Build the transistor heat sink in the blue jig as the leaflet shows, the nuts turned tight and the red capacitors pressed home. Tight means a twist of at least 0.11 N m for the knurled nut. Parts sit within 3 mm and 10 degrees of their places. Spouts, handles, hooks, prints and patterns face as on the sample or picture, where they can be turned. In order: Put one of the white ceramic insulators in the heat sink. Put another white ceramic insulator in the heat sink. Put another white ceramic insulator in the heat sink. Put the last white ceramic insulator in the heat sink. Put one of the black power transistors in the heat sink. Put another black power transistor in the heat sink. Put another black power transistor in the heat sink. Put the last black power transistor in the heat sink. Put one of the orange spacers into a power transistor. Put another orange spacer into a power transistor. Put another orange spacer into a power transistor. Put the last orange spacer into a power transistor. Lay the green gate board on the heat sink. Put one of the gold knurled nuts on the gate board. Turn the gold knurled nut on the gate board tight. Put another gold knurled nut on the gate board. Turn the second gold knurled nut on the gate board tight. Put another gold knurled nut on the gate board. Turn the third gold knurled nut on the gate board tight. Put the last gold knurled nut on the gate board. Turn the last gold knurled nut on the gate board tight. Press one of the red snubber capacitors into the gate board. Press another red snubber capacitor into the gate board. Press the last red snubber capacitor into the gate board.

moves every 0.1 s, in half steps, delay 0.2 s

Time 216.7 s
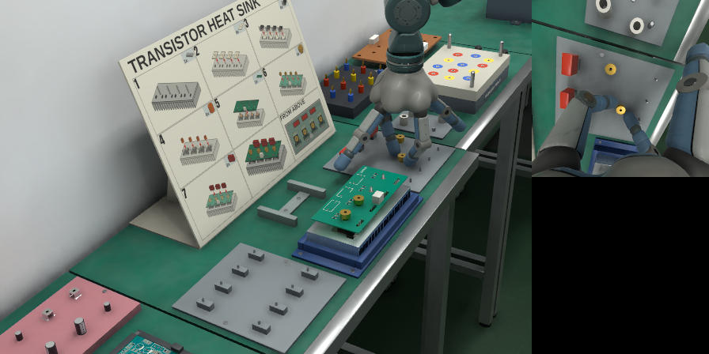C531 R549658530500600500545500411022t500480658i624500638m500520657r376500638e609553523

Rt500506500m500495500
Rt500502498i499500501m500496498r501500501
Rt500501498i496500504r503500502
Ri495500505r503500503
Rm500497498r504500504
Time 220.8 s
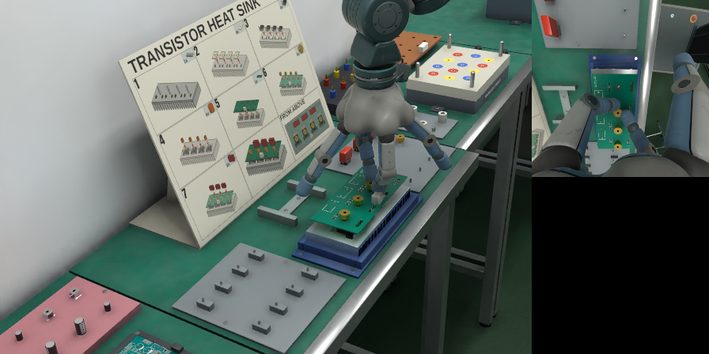C531 R532645488501600500522500402008t500486657i610500648m500514656r389500649e595553509

Ri500500499
R498502500500500500500t500502499i501500499
Ri500500499
hold
hold
R500500500
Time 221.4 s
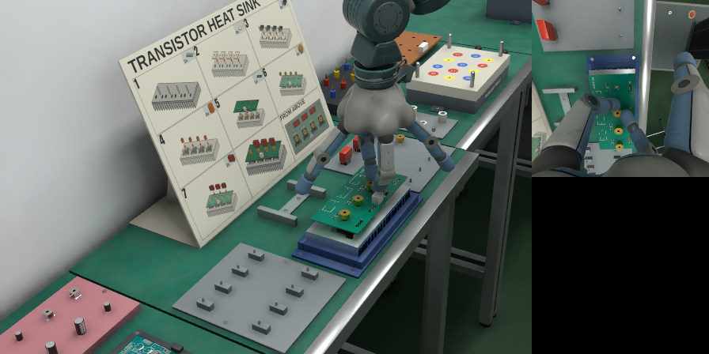C531 R533645487501600500517500402008t500487657i612500648m500513656r388500648e595553509

Ri500500501
hold
hold
R496500501t500501500m500499500
R492500499m500499500
R486500498500502502500t500499500i500500499m500501500
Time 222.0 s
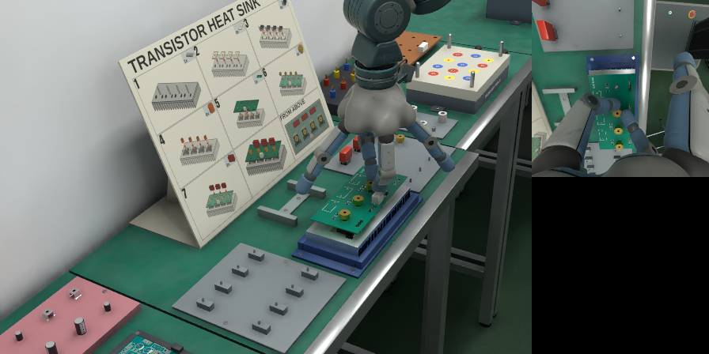C531 R533645487501600500517500402008t500487657i611500648m500513656r388500648e595553509

R486496498
R488492498
R492490497
R498490500500492502500
R500492500500462500500
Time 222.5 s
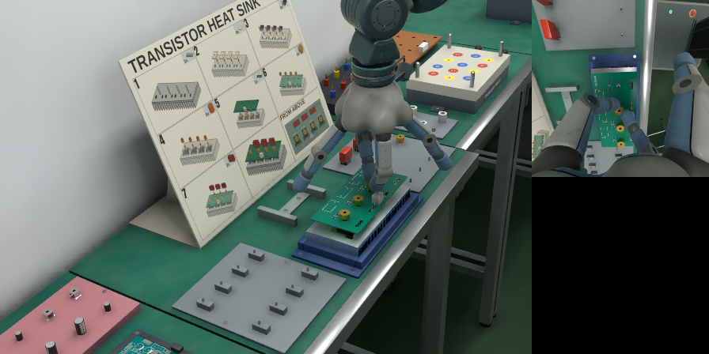C531 R531644487500600500517500401010t500486657i611500648m500514656r388500648e594553509

R500498500500432500500t500499500i505500497r495500496
R500502500500418500500t500498501i506500496m500501501r492500494
R502500500500416500500i507500495m500502501r491500493
R502498500500416500500i507500494r493500494
R500500500500424500500t500499500i506500495r495500496
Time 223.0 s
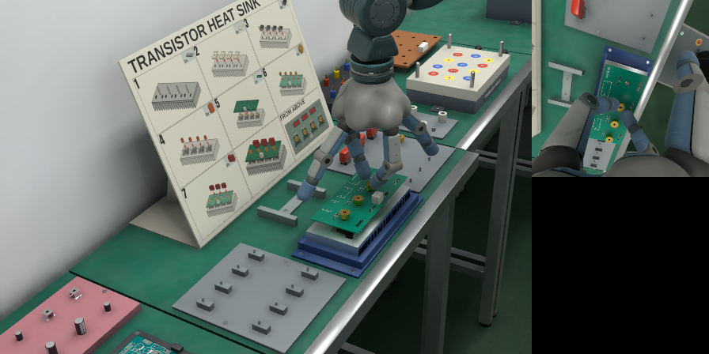C531 R531643487500600500554500416011t500485657i615500645m500515656r384500645e595552509

R500500502500452500500
hold
R500500500i502500498r499500499
hold
Rt500501500
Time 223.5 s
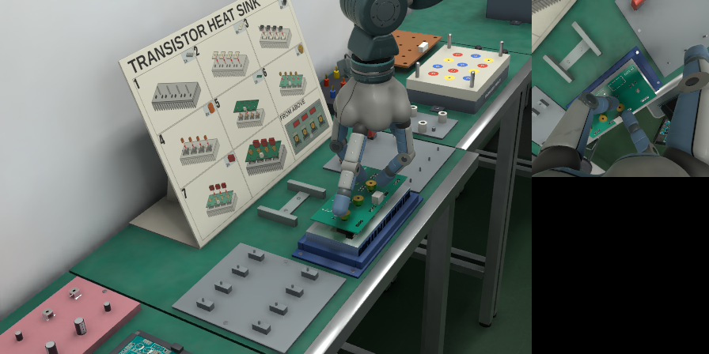C531 R531643487500600500589500454014t500483657i622500639m500516657r376500639e595552509

Rt500505500m500496500
R500502500
Rt500505500
Rt500505500m500496500
Rt500505500m500496501
Rt500506500m500496501
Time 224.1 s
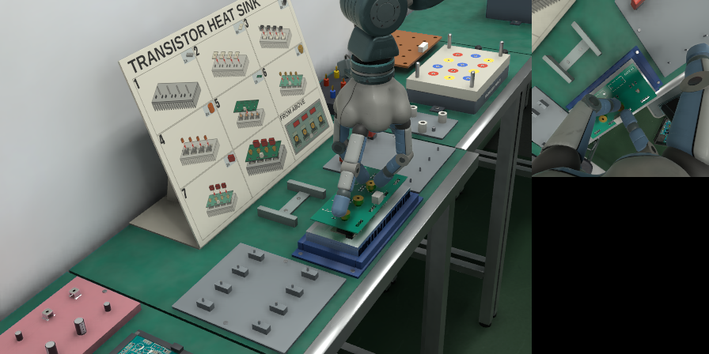C531 R531643487500600500589500454006t500488658i624500638m500513657r376500638e595552509

Rm500495500
Rt500504498m500496498
Rt500507496i499500501m500490495r502500502
Rt500510494i497500503m500486492r505500504
Ri494500505m500486493r507500506
Ri493500505r507500506
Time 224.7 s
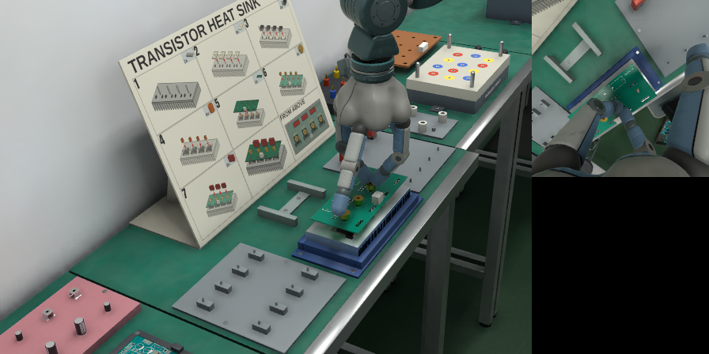C531 R531642487500600500589500454000t500493658i623500638m500509658r376500638e595552509

Ri493500505r507500505
Ri493500505r507500505
Rr507500505
R500502500500510500500i495500504m500487492r507500505
R500504500500554500500i495500504r507500505
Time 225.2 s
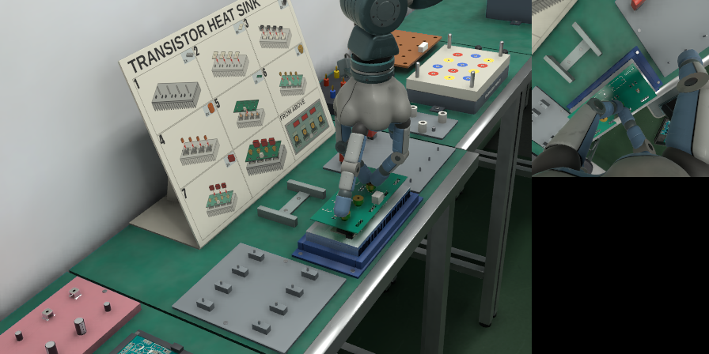C531 R531642487500600500589500454000t500493658i615500645m500508658r387500647e595552509

R500504500500596500500i494500504
R500502500500618500500i493500504r502500501
R500502500500622500500i493500504r498500499
R500502500500622500500i494500503
R500502500500622500500i495500503r500500499
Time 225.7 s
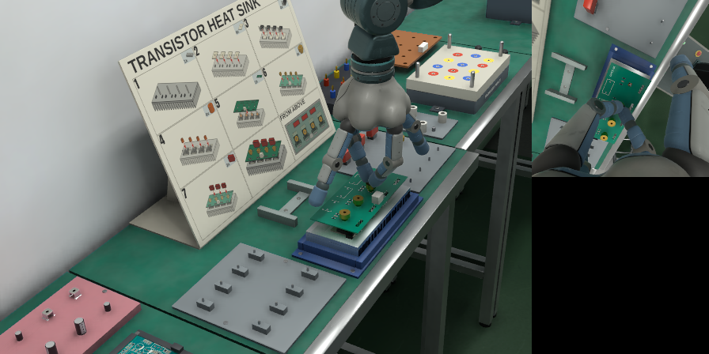C531 R531642487500600500550500413000t500493658i607500651m500508658r395500653e595552509

R500502500500622500500i495500503r499500499
R500502500500622500500r500500499e500506502
R498502500500622500500r504500502
R498502500500622500500r506500503
R498502500500622500500r507500504
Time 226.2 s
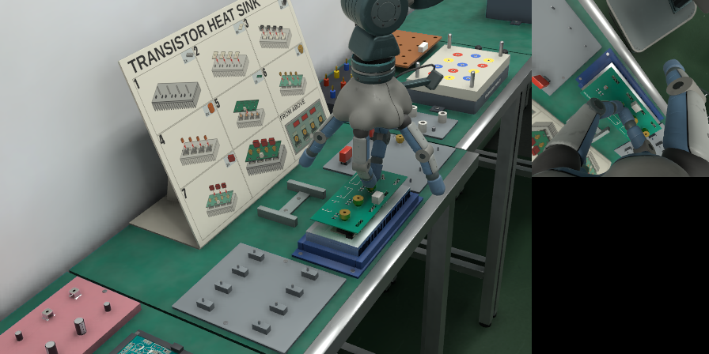C531 R531642487500600500455500411000t500493658i599500655m500508658r393500651e595552509

R498502502500622500500r506500503
R500502502500622500500r505500502
R500502502500622500500
R500502502500622502500
R500502502500622500500
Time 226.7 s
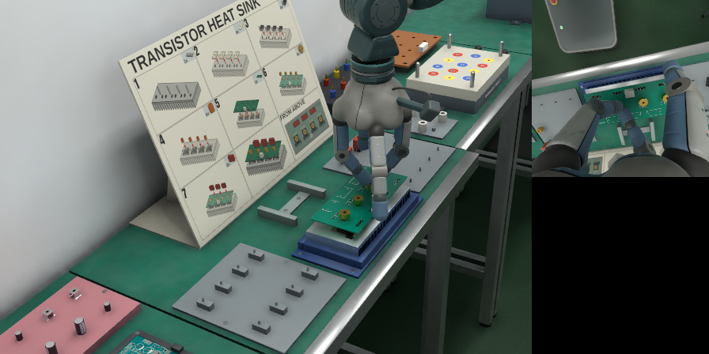C531 R531642487500600500400500500000t500493658i598500656m500508658r401500655e595552508

R501502504500620500500
R501502504500620500500
R500502502500622500500
R500502502500622500500
R500502502500622500500e503504504
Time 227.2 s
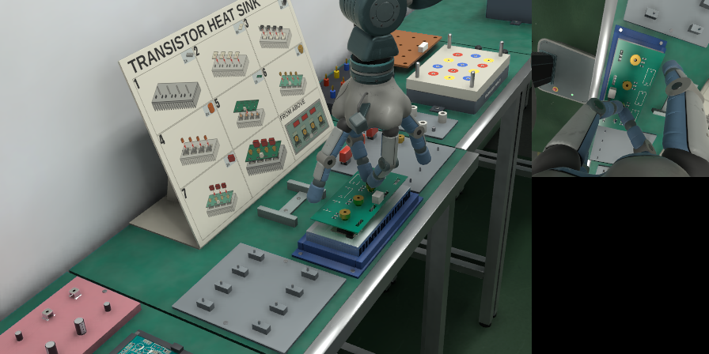C531 R531643487500600500464500593000t500493658i598500656m500508658r403500656e594551508

R502502502500622500500
R502502502500622500500
R502502500502610500500t500510495m500487493r499500500
R502502500502568500500t500505496i508500496m500492495r491500496
R502502500500524500500t500498498i515500491m500500498r482500490
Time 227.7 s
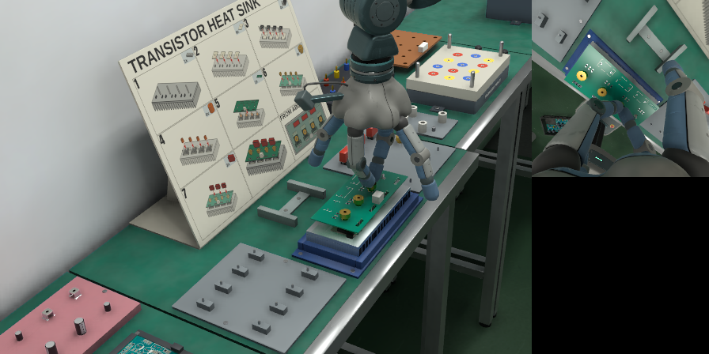C531 R531643487500600500558500581000t500493658i598500656m500508658r403500656e595551509

Rt500494500i519500488m500505500r481500488
Ri517500488r486500490
Rt500496501i513500490r488500491
Rt500498500i508500493r492500493
hold
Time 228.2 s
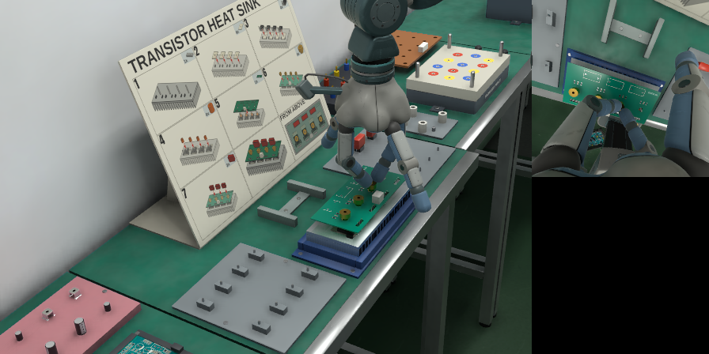C531 R531643487500600500586500551004t500489657i616500645m500512657r384500645e595551508

hold
R500498500500492500500
R500500500500454500500
R500500500500412500500
R500500500500390500500
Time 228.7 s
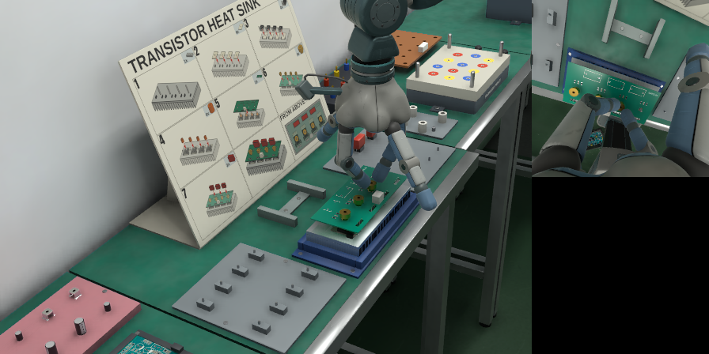C531 R531643487500600500585500553008t500487657i624500638m500513658r376500638e595551508

R500500500500386500500
R500500500500384500500
R500500500500384500500
R500500500500386500500
R500500500500386500500
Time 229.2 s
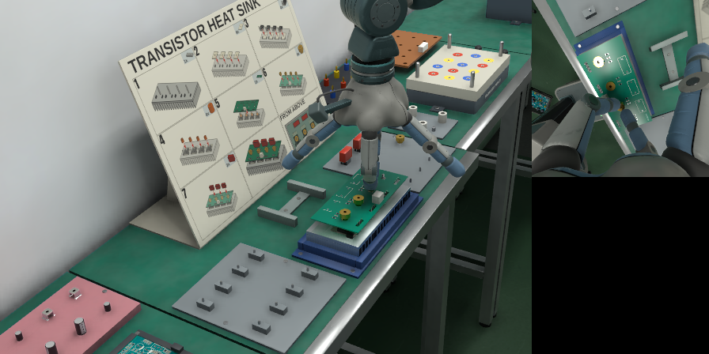C531 R531643487500600500509500600008t500487657i624500638m500513658r376500638e595551508

R500500500500384500500
R500500500500384500500
R500500500500386500500
R500498500500386500500
R500498500502384500500
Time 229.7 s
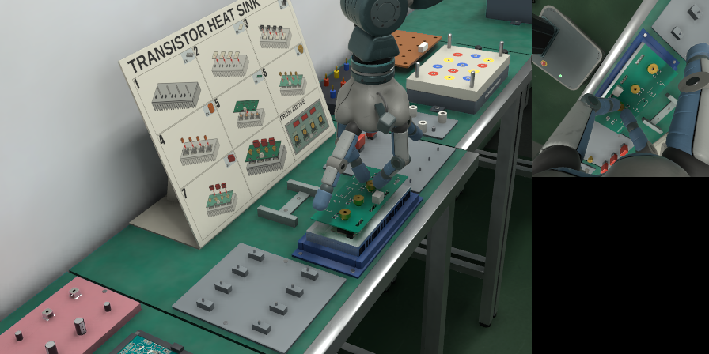C531 R531643487500600500418500557008t500487657i624500638m500513658r376500638e595551508

R500500500502384500500
R500500500500386500500
R500500500500386500500
R500500500500386500500e503508504
R500500500500384500500
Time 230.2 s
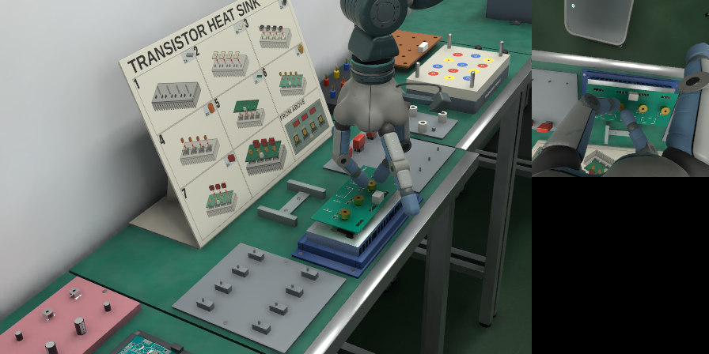C531 R531643487500600500409500458008t500487657i624500638m500513658r376500638e595551508

R502500502500384500500
R500500500502386500500
R500500500502386500500
R500500500500386500500
R500500500500386500500
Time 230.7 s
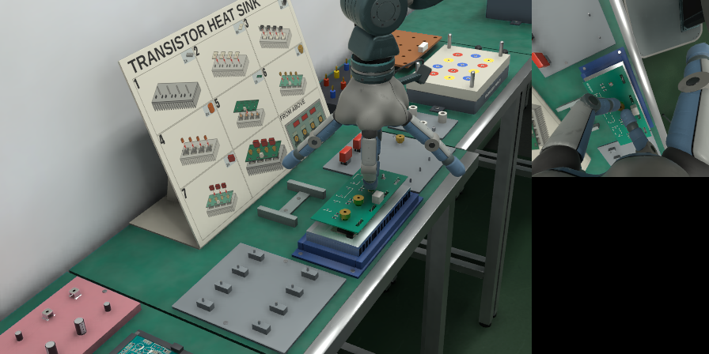C531 R531643487500600500490500400008t500487657i624500638m500513658r376500638e595552509

R500500500500384500500
R500500500500384500500
R500500500500386500500t500504500m500495500
R500500500500386500500
R500500500500392500500t500505500m500495500
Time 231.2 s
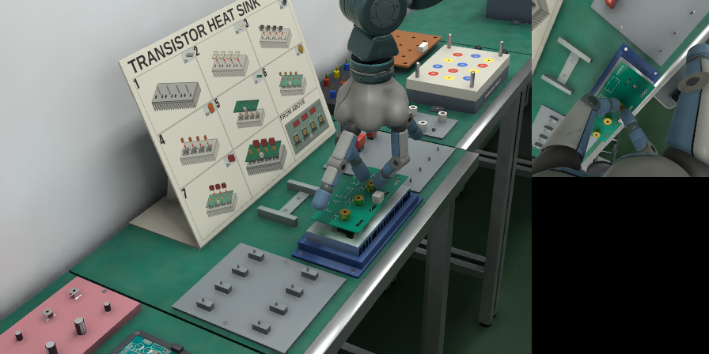C531 R531643487500600500581500442008t500487657i624500638m500513658r376500638e595552509

R500502500500430500500t500505500m500495500
R500502500t500502499i500500501m500496498
Rt500505497i497500503m500490495r502500502
Rt500508495i493500506m500486492r506500505
Rt500509496m500486493r507500506
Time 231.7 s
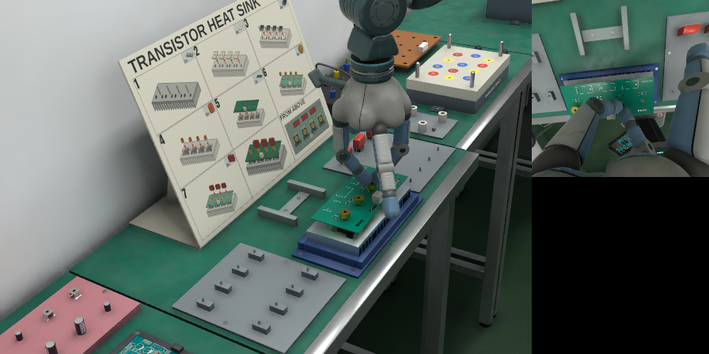C531 R531642487500600500599500510000t500492658i624500638m500508658r376500638e595552509

R500502500500526502500i493500505r507500506
R500502500500570502500i493500505r507500505
R500502500500604500500i493500505r507500505
R500502500500616500500i493500505m500487492r507500505
R500502500500618500500i493500505r507500505
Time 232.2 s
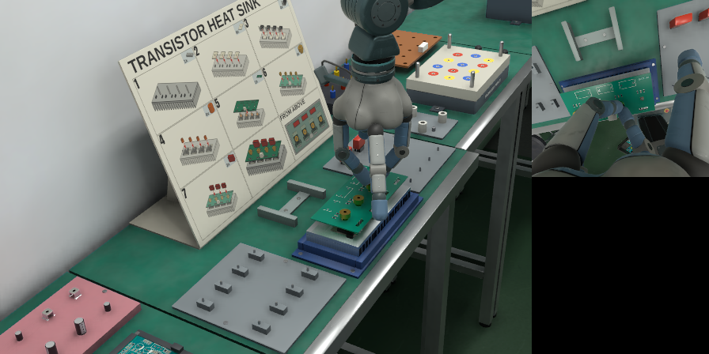C531 R531643487500600500599500489000t500492658i615500645m500507658r385500645e595552509

R500502500500618500500i493500504r507500505e500506502
R500502500500616500500i493500504r504500503
R500502500500616500500i492500504r501500500
R500502500500616500500i493500504r497500498
R500502500500614500500
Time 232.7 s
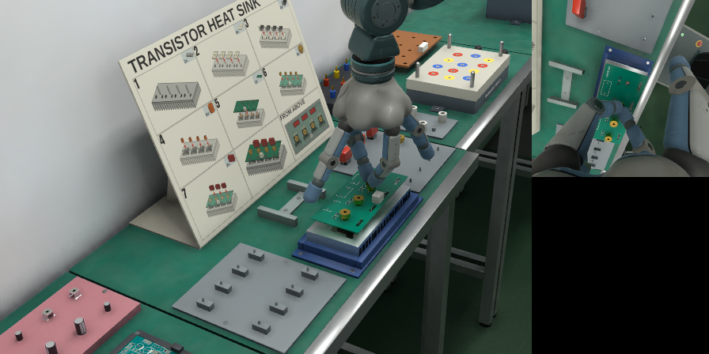C531 R531643487499600500540500408000t500493657i605500652m500507658r394500652e595552509

R500502500500614500500r497500498
R500502500500616500500
R500502500498616500500i499500500
R500502500498614500500
R500502500500614500500
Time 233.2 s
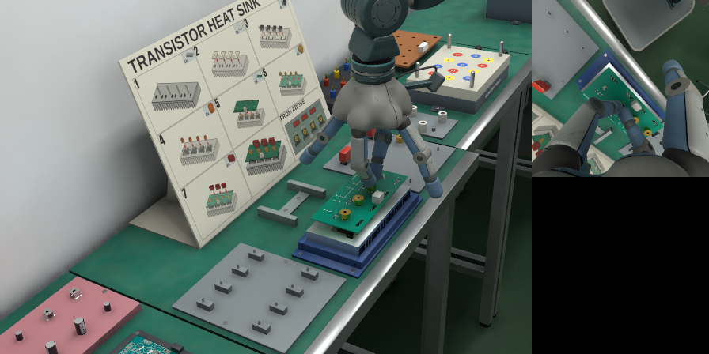C531 R531643487500600501441500419000t500493658i598500656m500507658r391500650e595552509

R500502500500616500500
R500502500500616500500
R500502500498616500500
R500502500500614500500e500504502
R500502500500614500500
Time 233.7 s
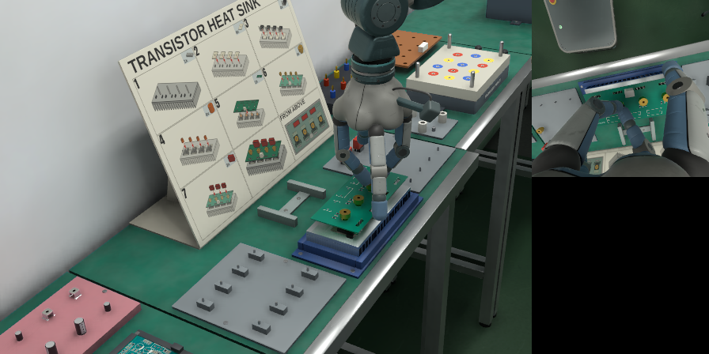C531 R531643487500600500401500511000t500493657i597500656m500507658r391500650e595551508

R500502500500616500500
R500502500498616500500
R500502500500614500500
R500502500500614500500
R500502500500616500500
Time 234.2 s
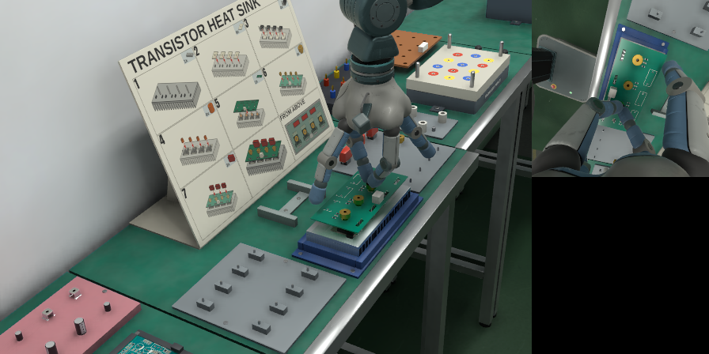C531 R531643487500600500459500591000t500493657i597500656m500507658r391500650e595552508

R500502500500616502500
R500502500500616500500
R500502500500614500500
R500502500500590500500t500507496i503500499m500488493r498500499
R500502500500546500500t500501498i512500494m500495496r494500496
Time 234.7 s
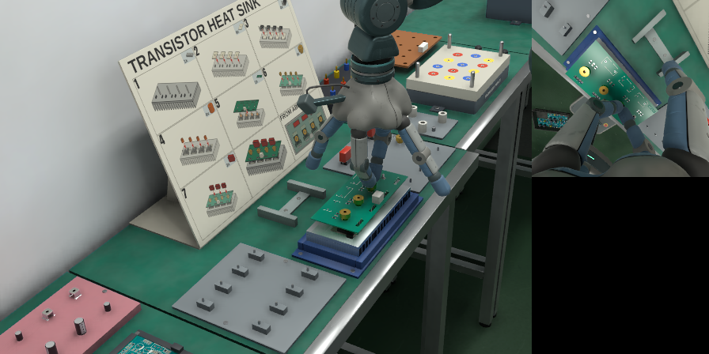C531 R531643487500600500559500581000t500493657i597500656m500507658r391500650e594551508

Rt500496499i517500490m500503499r491500493
R500500500t500494500i518500488m500506500
Ri514500490r494500495
Ri511500491r494500495
R500500500i507500494r495500495
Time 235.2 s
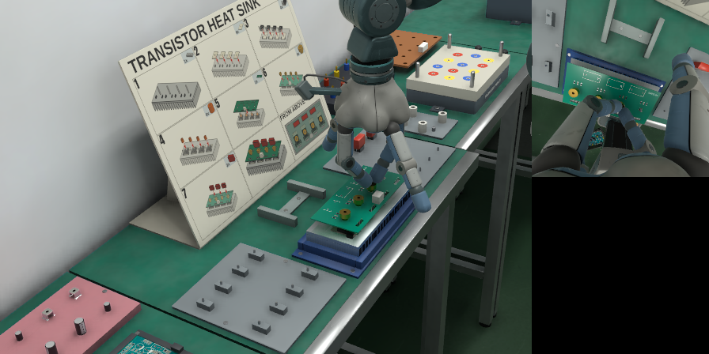C531 R531643487500600500586500551000t500490657i610500649m500508657r385500646e594551508

Rm500501500r495500496
hold
hold
R500500500500454500500
R500500500500408500500e503506506
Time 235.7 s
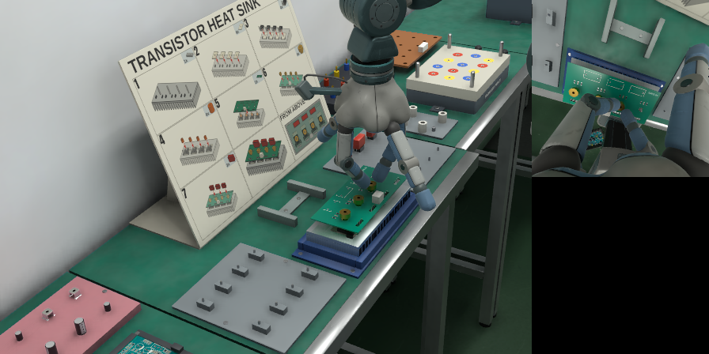C531 R531643487500600500586500551008t500487657i624500638m500513657r377500639e594551508

R500500500500388500500
R502500502500386500500
R500500498500384500500
R500500498500384500500
R500500500498384500500
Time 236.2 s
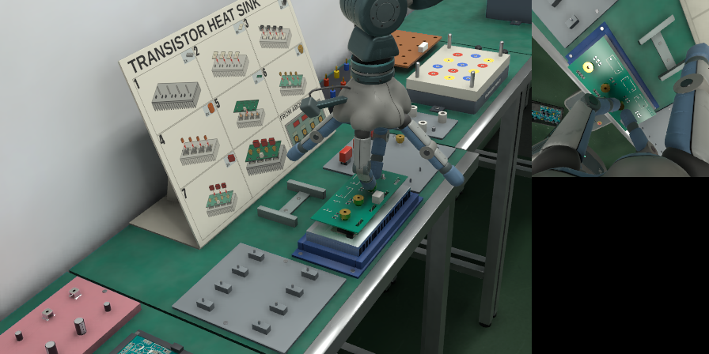C531 R531643487500600500530500595008t500487657i624500638m500513657r376500638e594552508

R500500500500384500500
R500500502500386500500
R500500500500386500500
R498500500500386500500
R500500500500386500500
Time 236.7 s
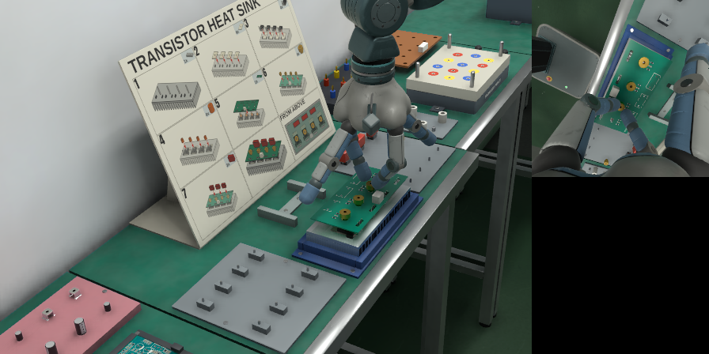C531 R531643487500600500432500573008t500487657i624500638m500513657r376500638e595551509

R500500500500386500500
R500500500502384500500
R500500500502384500500
R500500498500386500500
R500500500500386500500
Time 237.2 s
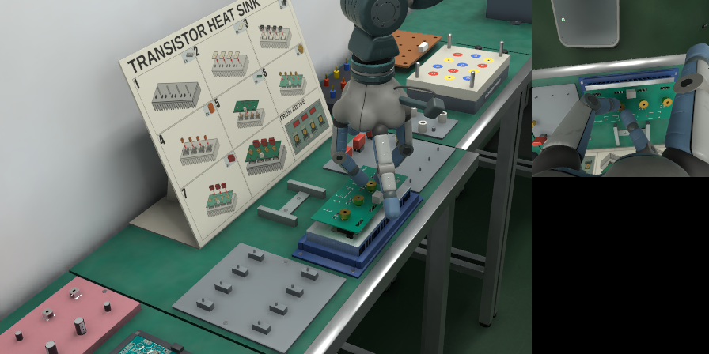C531 R531643487500600500402500479008t500487657i624500638m500513657r376500638e595551509

R500500502500386500500e500506502
R500500500502384500500
R502498500500384500500
R500498498500384500500
R500500500500386500500
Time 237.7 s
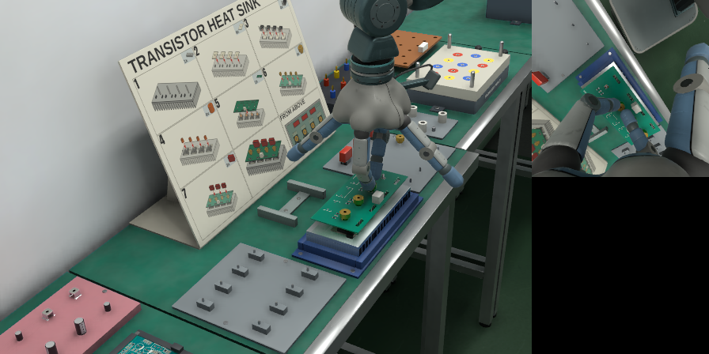C531 R531643487500600500469500405008t500487657i624500638m500513657r376500638e595552509

R500500500500386500500
R500500500500386500500
R500500500500386500500
R500500500500386500500t500504500m500495500
R500500500500384502500
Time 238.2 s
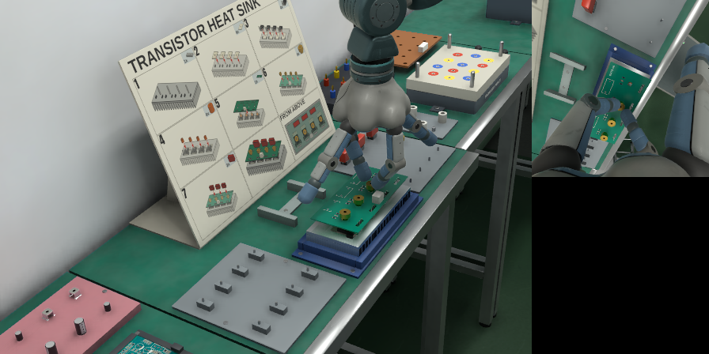C531 R531643487500600500567500426008t500487657i624500638m500513657r376500638e595552509

R500500500500392502500t500505500m500495500
R500500500500432500500t500505500m500495500
R500502500500474500500t500501499m500497498
Rt500505497i498500501m500491495r502500501
Rt500508496i495500505m500486493r505500505
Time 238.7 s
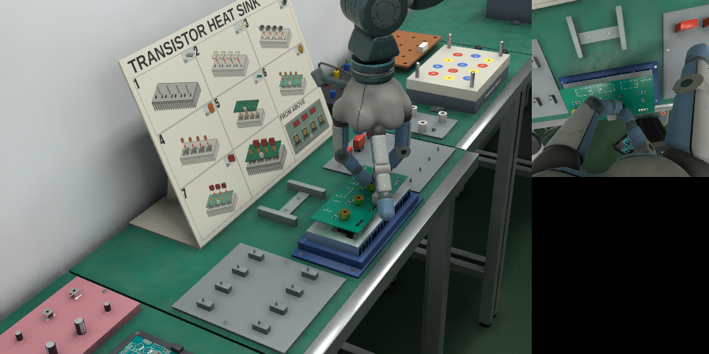C531 R531643487500600500600500507000t500492658i624500638m500509658r376500638e595552509

Rt500509496i493500506m500487493r507500506
R500502502500526500500i493500505r507500505
R500502502500570500500i493500505r507500505
R500502502500604500500i493500505r507500505
R500502502500616500500i493500505r507500505e500506502
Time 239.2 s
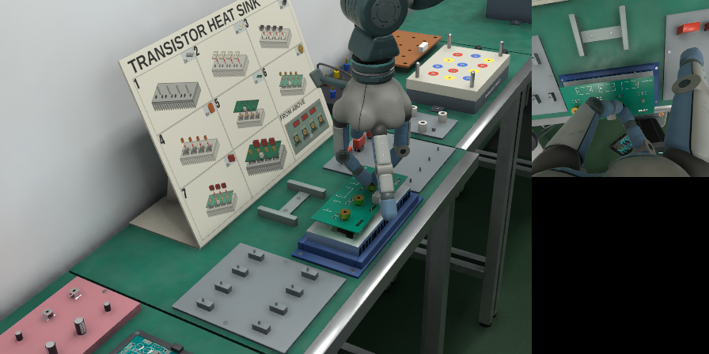C531 R531643487500600500600500504000t500492657i617500644m500508658r383500644e595552509

R500502502500616500500i493500505r507500505
R500502500500616500500i493500504r507500504
R500502500500616498500i493500504r507500504
R500502500500616498500i493500504r507500504
R500502500500614500500i493500504r507500503
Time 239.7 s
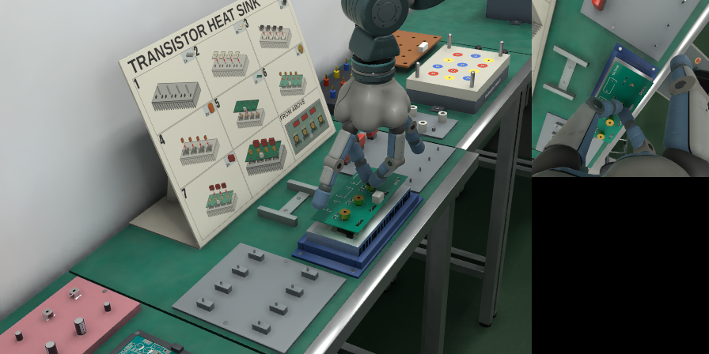C531 R531643487499600500558500418000t500492657i607500651m500508658r393500651e595552509

R500502500500614500500
R500502500500614500500i497500501r504500502
R500502500500616500500
R500502500500616500500i499500500
R500502500500614500500
